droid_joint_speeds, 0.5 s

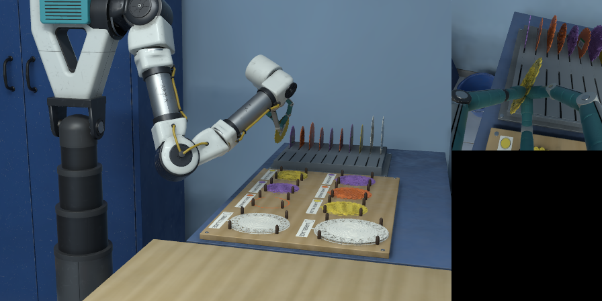R joints -20 13 59 126 -121 79 -104, 395 -485 937, 78 -2 -62, -22 -94 -25, 0, tips 0 -7 199, 4 3 199, -4 3 199. Torso joints 386. Base. Camera -1578 -878 1300, 94 27 -22, 28 -96 0

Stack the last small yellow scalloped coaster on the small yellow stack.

[-0.01, -0.12, 0.24, 0.00, 0.11, 0.17, 0.51, 0.93, 0.000, 0.000, 0.000, 0.000, -0.001, -0.002, -0.001, -0.003, 0.000, 0.000, 0.000, 0.000, 0.000]
